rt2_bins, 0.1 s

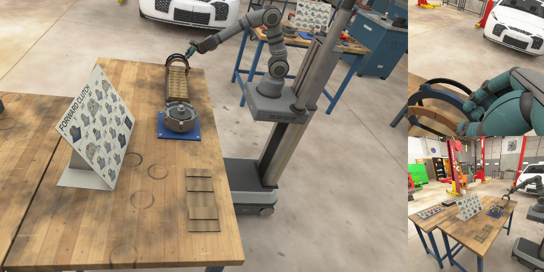R 531 -179 1022, 50 -12 -86, -6 -99 10, 12, tips 13 27 104, 20 52 105, 6 52 105. Base. Camera 687 1273 1660, -19 -75 -63, -98 10 17

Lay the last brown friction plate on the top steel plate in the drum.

0 128 128 127 128 128 128 216 128 128 128 128 128 128 128 128 128 128 128 128
